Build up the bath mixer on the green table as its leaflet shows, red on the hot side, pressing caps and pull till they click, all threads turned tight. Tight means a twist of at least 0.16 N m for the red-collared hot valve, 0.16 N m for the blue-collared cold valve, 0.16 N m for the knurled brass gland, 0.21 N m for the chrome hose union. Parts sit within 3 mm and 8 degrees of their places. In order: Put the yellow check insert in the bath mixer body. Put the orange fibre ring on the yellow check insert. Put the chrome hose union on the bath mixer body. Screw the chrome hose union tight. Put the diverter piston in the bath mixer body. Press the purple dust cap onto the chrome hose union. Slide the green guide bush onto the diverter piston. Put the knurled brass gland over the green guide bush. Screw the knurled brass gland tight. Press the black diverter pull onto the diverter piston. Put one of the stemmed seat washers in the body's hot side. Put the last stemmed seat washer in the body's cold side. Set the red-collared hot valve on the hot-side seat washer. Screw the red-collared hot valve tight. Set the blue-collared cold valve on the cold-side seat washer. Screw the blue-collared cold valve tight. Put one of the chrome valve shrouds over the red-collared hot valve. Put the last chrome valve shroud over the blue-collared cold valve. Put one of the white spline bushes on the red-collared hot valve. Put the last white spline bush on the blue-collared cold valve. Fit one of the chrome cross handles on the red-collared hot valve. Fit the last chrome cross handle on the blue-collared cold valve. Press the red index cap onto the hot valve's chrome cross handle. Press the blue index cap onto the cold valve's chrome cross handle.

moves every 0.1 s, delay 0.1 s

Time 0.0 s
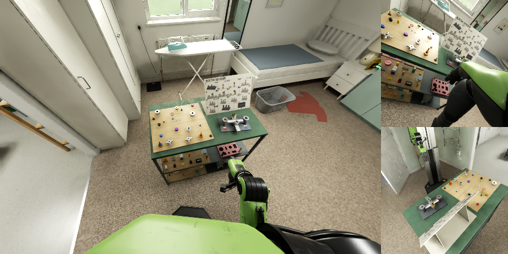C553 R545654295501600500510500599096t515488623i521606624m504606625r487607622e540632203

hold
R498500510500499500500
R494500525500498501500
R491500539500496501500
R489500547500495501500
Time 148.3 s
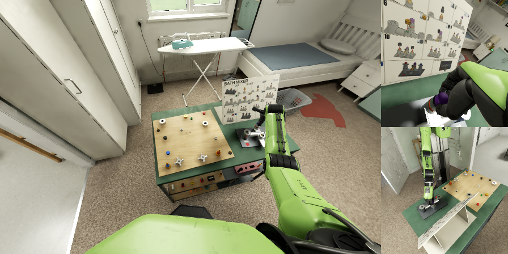C553 R612656376500600501563499577019t515527624i523562625m507561624r490543556e576607286

R500501499
R500498499499501500500
R500497499
R500496499
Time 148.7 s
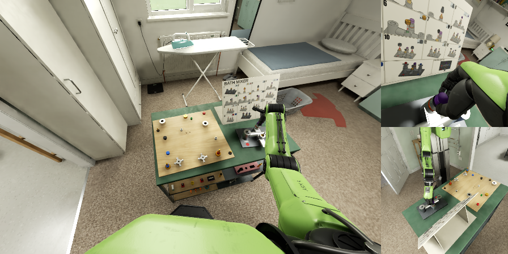C553 R612655375500600500564500577019t515528624i523563625m506561625r490543556e575608284

R500496500t501515496i499492497m500493497
Rt501516495i499491497m500491496
R501496500t501519494i498489496
Rt501521493m500489495
R499499499
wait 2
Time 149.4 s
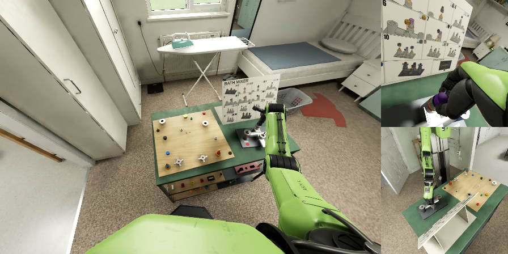C554 R612655374500600500564500577020t516528624i523563625m507562625r490543556e575608284

hold
Rt501518495i499490497m499491496
Rt500508498i499496499m500496498
Rt500499500i500501500m500501500
Rt500498500i500502500m500502500
Rt500497500i500503500m500503500
R500500500t500496500i500503500m500503500
R500500500t500493500i500508500m500509500r500498504
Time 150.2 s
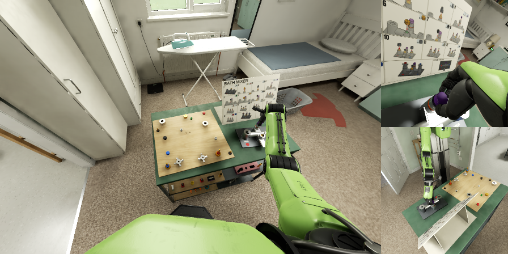C553 R612655374500600500564500577025t516526624i524567625m507564626r490543556e575608284

Rt500495500i500506500r500499505
Rr500499505
Rt499500500r500499506
R499499500
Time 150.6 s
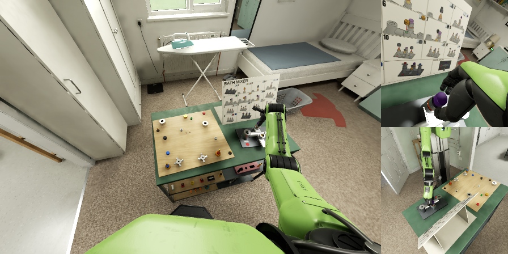C553 R612655374500600500564500577038t516520624i524573625m507573626r490542560e575608284

R500488500500501500500r500499504
R500473500500502500500
R501458500500503500500
R500452500500503500500
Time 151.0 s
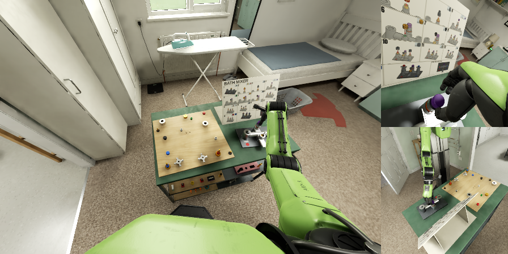C553 R612650374500600500565500576038t515520624i524573625m507573626r490540565e576607284

R500454500
R500462500499502500500
R500477500
hold
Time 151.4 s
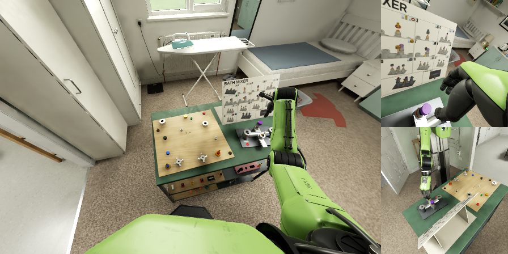C553 R612632374500600500567500574038t515520624i524574625m507573626r490540566e578604287

R500499500500500500500
hold
hold
B500500506
B500500519
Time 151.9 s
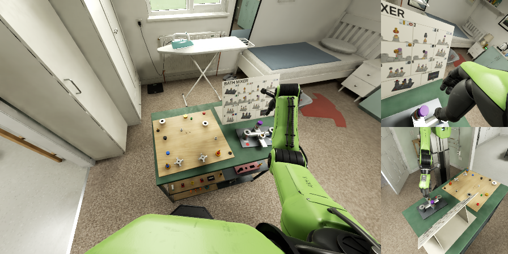C553 R612629375500600500568500573038t515520624i524574625m507573626r490540566e578603288

R498500501 B500500536
B500500551
B500500563
R499500500 B500500571
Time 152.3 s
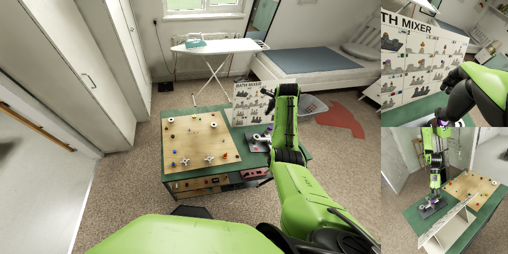C553 R612629375500600500568500574038t515520624i524574625m507573626r490540566e579603286

R499500500 B500500574
B500500574
B500500571
B500500564
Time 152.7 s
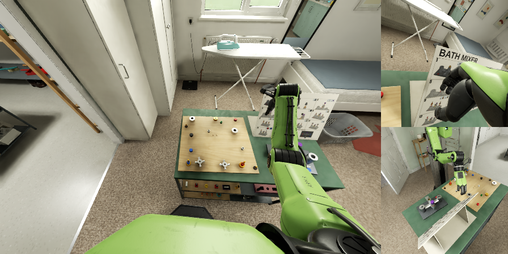C553 R611630375500600500568500574038t515520624i524574625m507573626r490540566e580603286

B500500552
B500500537
R501500499 B500500521
hold
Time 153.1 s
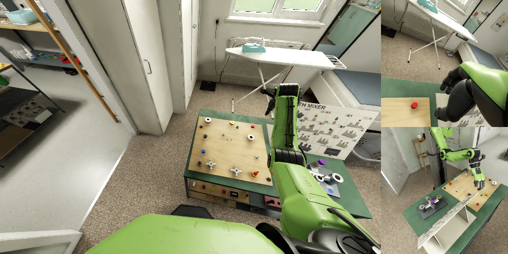C553 R612629375500600500568500574038t515520624i524574625m507573626r490540566e578603287

R502500499
hold
hold
hold
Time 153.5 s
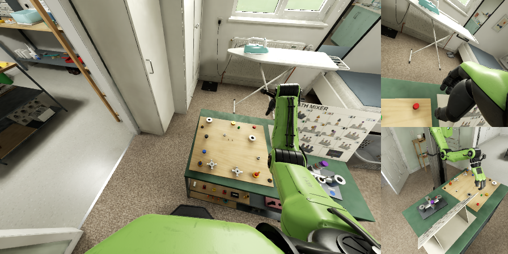C553 R612630374500600500568500573038t515520624i524574625m507573626r490540566e578603288

R490513502500497500500t500503500i500497500m500495499
R481527505500493500500t500505500i500495500
R474539506500491500500i500495500m500495500
R472541508500490500500t500504500i500498500m500498500
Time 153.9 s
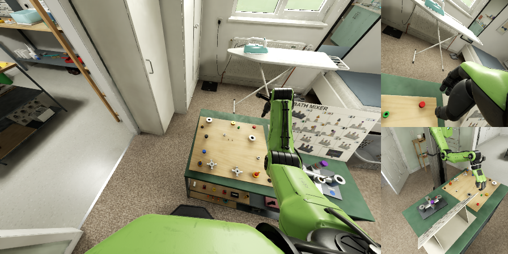C553 R607637376500600500563500577031t515524624i524570625m507569625r490540566e576605287

R470543508500489500500t501511498i499495499m500495499r500500498
R470542508500489500500t500502500i500498500m500498500r500499500
R470543507500489500500t500498500i501500500m500501500r500500501
R471542508501489500500i501502501
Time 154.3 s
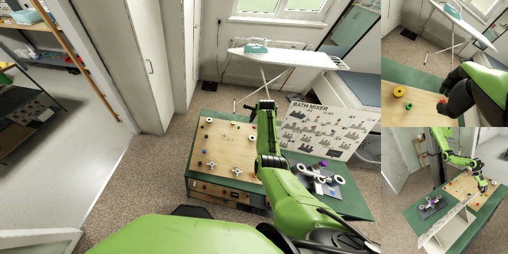C553 R595654379500600499551501586021t515530624i523566625m507566625r490540565e569610286

R474536507501491500500i500501500
R480528505500493500500
R488516503500496500500
hold
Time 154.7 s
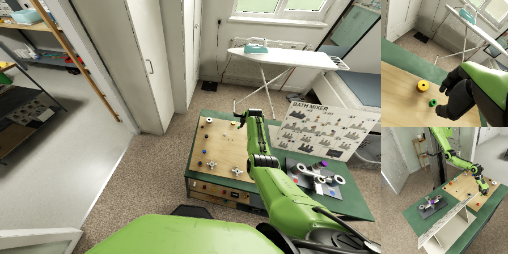C553 R586669382500600500540500592027t515526624i524567625m507568625r490540566e562611287

hold
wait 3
R499500501
hold
hold
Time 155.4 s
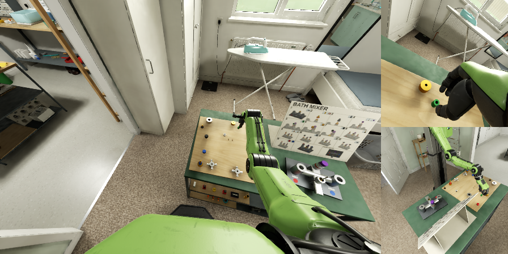C553 R585669382500600500539500592027t515526624i524567625m507568625r490540566e562611288

hold
R501508499
R501517499
R501521499500499500500
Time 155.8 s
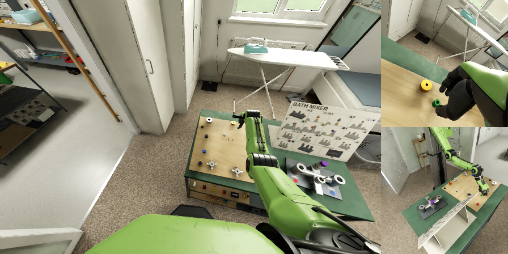C553 R586671382500600500539500592027t515526624i524567625m507568625r490540566e562611288

R500517500
R500510500
hold
hold
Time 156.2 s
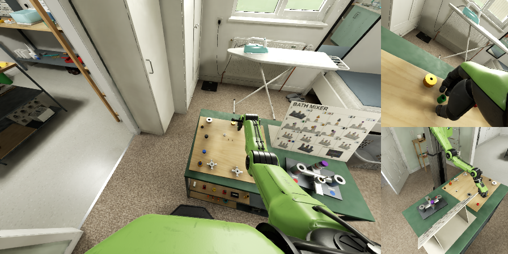C553 R586677382500600500539500592027t515526624i524567625m507568625r490540566e562609290

hold
Rt500504500i500496500m500495500
hold
Rt500504500i500496500m500495500
Rt500503500i500496500m500495500
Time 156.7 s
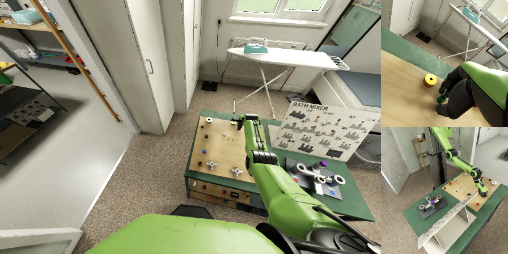C553 R586677382500600500539500592020t515529624i524564625m507564625r490540566e562609290

Rt500503500i500496500m500495500
Rt500503500i500495500m500495500
Rt500503500i500495500m500495500
Rt500503500i500495500m500495500
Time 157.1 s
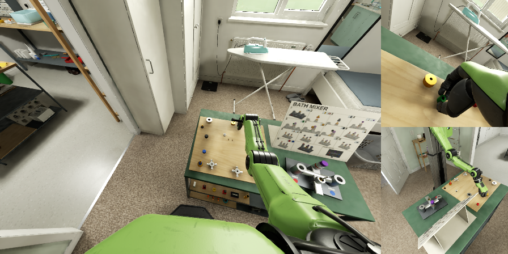C553 R586677382500600500539500592010t515533624i524558625m507557625r490540566e562609290

R500500500t500503500i500495500m500495500
Rt499500500i500499500m500499500
Rt500505499i499498499m499498499r500500499
Rt501508498m499498498r500500497
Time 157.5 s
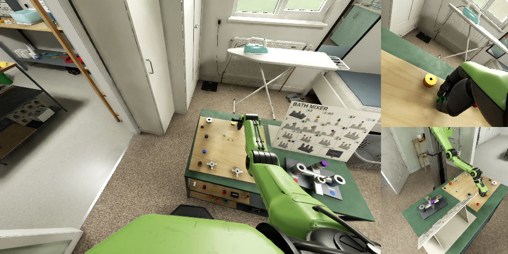C553 R586677382500600500539500592008t515532625i524556626m507555626r490540566e562609290

Ri499498499
Rt501508498i500496499m500496499r500500497
Rm500496499r500500497
Rr500500497
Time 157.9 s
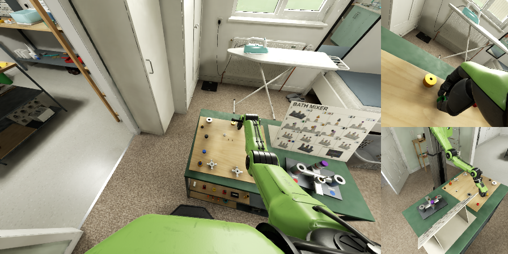C553 R586677382500600500539500592006t515534624i524556626m506555626r490540563e562609290

Rt500507498r500500497
R501492500500501500500
R502476498500502500500r500501498
R510464491500505500500
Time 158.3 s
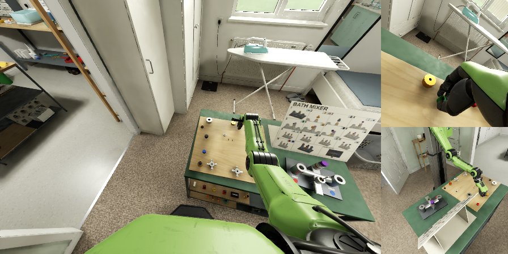C553 R586674382500600500539500592006t515534624i524556626m506555626r490541560e562610289

R520462480500509500500
R530467472500513500500r500501498
R536473467500516500500
R538477465500518500500
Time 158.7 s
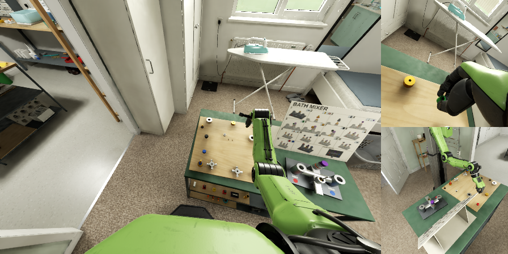C553 R595660373500600501552499585006t515534624i524556626m506555626r490542558e567615281

R538478465499519500500
R535479468499519500500
R530482472499517500500
R521488480500512500500
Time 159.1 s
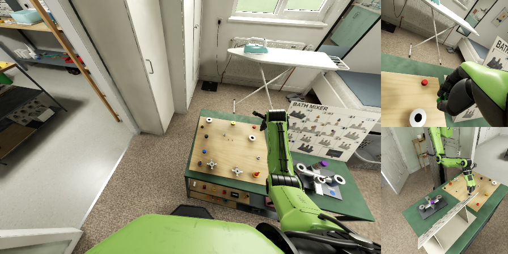C553 R609651359500600501572500569006t515534624i524556626m506555626r490542557e577617271

R511495491
hold
R500499500499500500500
R500499500t501507498i498495498
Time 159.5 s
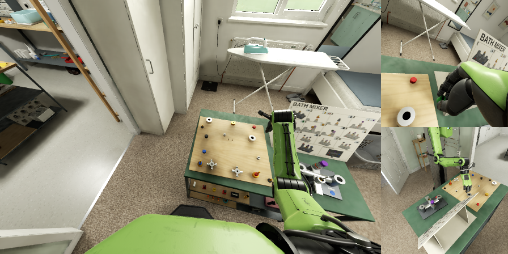C553 R613649356500600500577500563006t515534624i524556626m506555626r490542557e581617268

hold
B500500497
B500500486
B500500469
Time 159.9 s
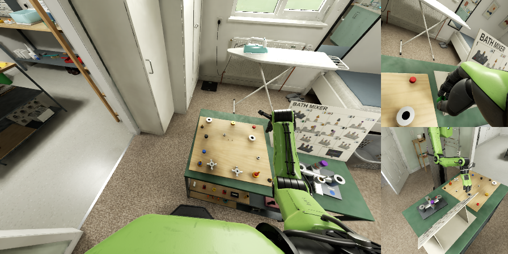C553 R613649355500600500577500563006t515534624i523556625m506555626r490542557e581616268

R501500499 B500500453
B500500440
R501500498 B500500431
R500500499 B500500427
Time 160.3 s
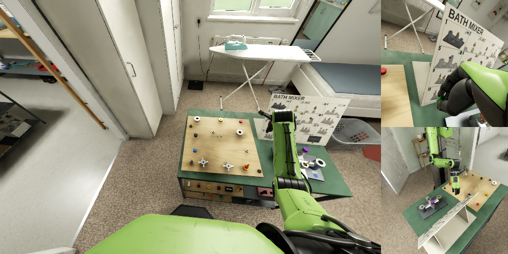C553 R614649355500600500577500563006t515534624i523556625m506555626r490542557e580616270

B500500426
B500500429
B500500436
B500500448
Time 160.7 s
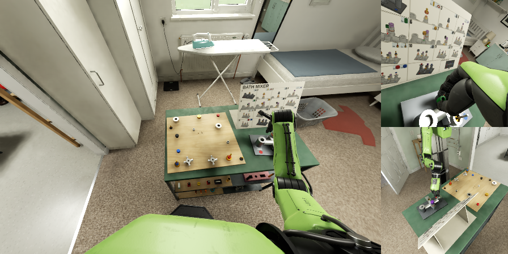C553 R614649355500600500577500563006t515534624i523556625m506555626r490542557e580616270

B500500462
B500500478
R499500501
R498500501
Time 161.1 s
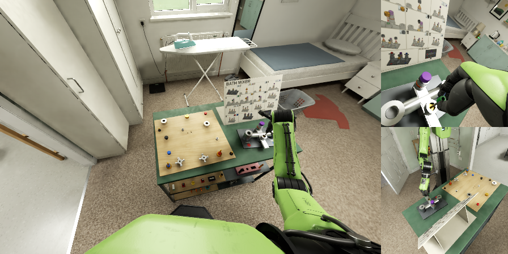C553 R614649355500600500577500563006t515534624i523556625m506555626r490542557e581617268

R499499501
hold
hold
hold
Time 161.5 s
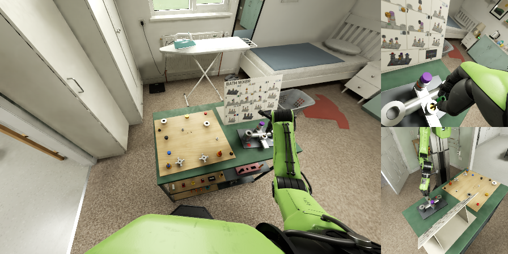C553 R613649356500600500577500563006t515534624i523556625m506555626r490542557e581616268

Rt500507498i499496499
R502502499500501500500
R504503498
R504504498500501500500
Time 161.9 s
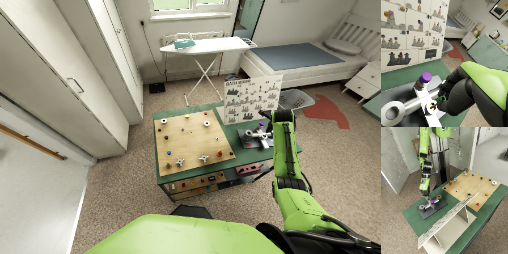C553 R614649355500600500578500563006t515534624i523556626m506555626r490542557e581616268

R503504499
R501505500
R500506500500499500500
R499506500
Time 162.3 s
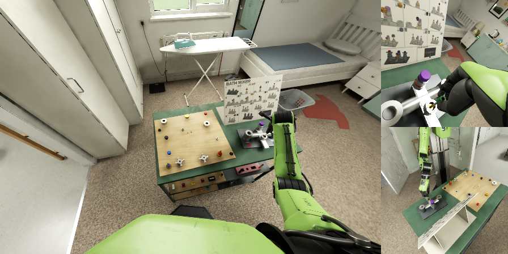C553 R615652355500600500578500563006t515534624i523556626m506555626r490542557e581617268

R500506500
R500506500500499500500
R500506500
R499506500
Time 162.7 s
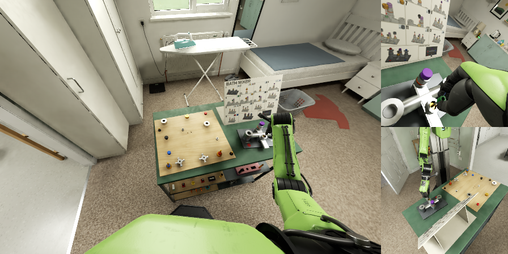C553 R615654355500600500577500563006t515534624i523556626m506555626r490542557e581617267

R499506500
R500506500500499500500
R500506500
R500506499
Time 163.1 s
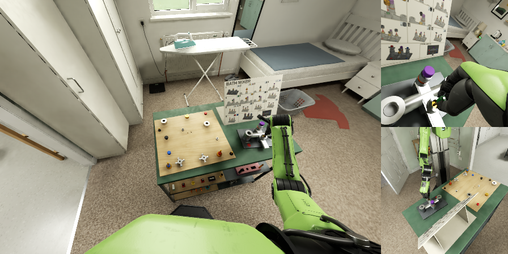C553 R615656355500600500577500564006t515534624i523556626m506555626r490542557e581617267

R500506499500499500500
R500506500
R500506500
R500506500501499500500
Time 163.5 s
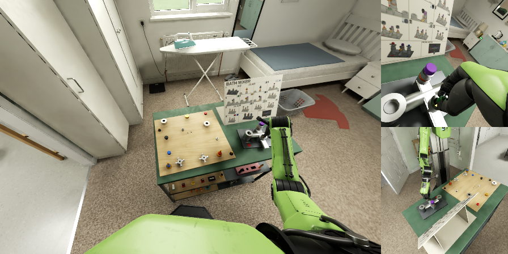C553 R615659355500600500576500565006t515534624i523556626m506555626r490542557e580618267

R500506500
R500505500500499500500
R500505500
R499504500
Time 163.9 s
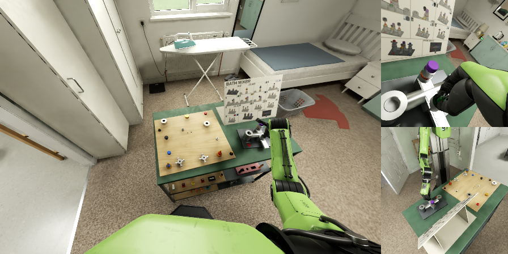C553 R615661355500600500575500566006t515534624i523556626m506555626r490542557e580618266

hold
R500500500
hold
hold
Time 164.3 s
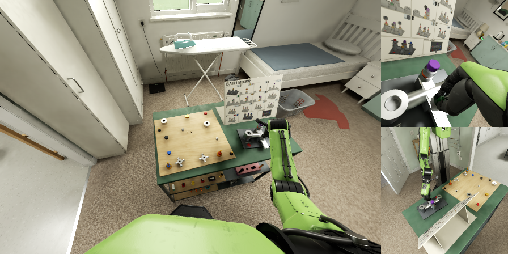C553 R615662355500600500575500566006t515534624i523556626m506555626r490542557e580619266

R500500500
hold
hold
hold
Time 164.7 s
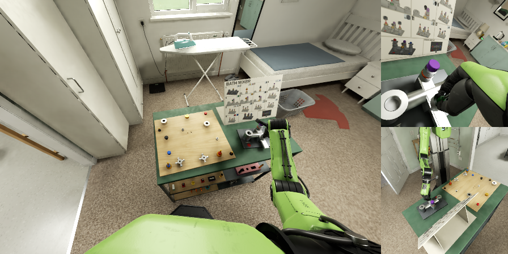C553 R615662355500600500575500566006t515534624i523556626m506555626r490542557e580618266

Rt500505499i500497499m500498499
Rt500501500i500499500m500499500
Rt500499500i500501500m500501500
Rt500498500i500503500m500503500
Rt500497500i500504500m500504500
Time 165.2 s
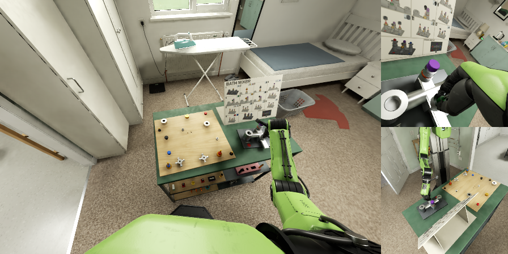C553 R615662355500600500575500566008t515533625i524556626m506555626r490542557e580618266

Rt500495500i500507500m500507500r500500501
Rt500494500i500511500m500510500r500499505
Rt500497500i500511499r500498506
R501500500i500504500r500498506
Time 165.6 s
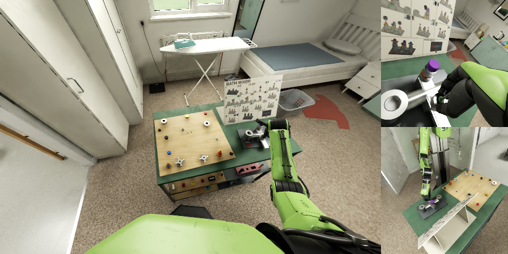C553 R615662355500600500575500566023t515527625i524566626m506564626r490541560e580618266

Rr500499504
R500496500r500500503
R499483500500502500500i500498500
R500469500500504500500
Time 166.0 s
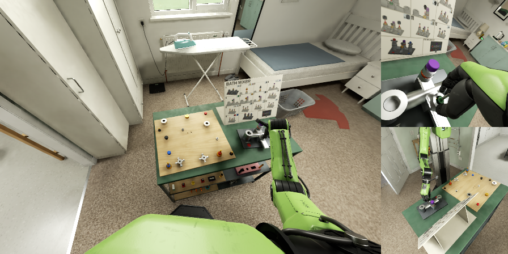C553 R615662355500600500575500566026t515527625i524568626m506567626r490540565e580618266

R500464500500504500500
R499469500500503500500
R499482500
R500494500500501500500
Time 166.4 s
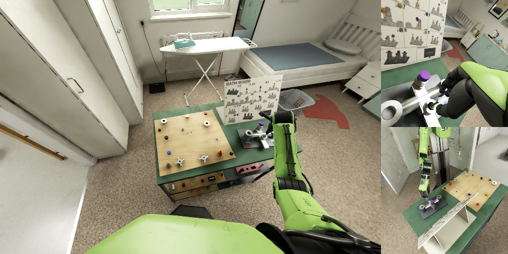C553 R615649355500600500578500562025t515527625i524566626m506567626r490540566e582616268

hold
hold
R500500500 B500500501
B500500509
B500500522
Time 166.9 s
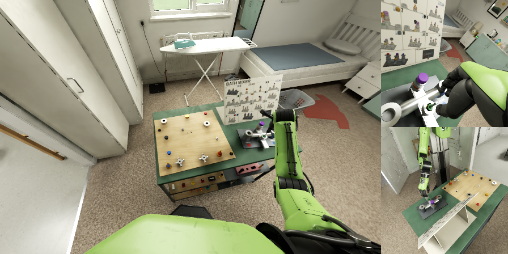C553 R615648355500600500579500561025t515527625i524566626m506567626r490540566e582616268

R499500501 B500500537
B500500550
R498499501 B500500561
B500500569
